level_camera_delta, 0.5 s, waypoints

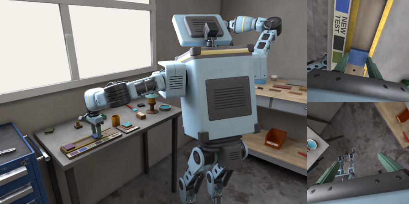R 527 169 1506, 0 100 0, 97 0 26, 110. L -343 547 997, 0 100 1, -71 0 70, 49. Base. Camera 584, -1 34 94, 100 3 0

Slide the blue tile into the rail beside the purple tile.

R500500500 L428500428500500500488
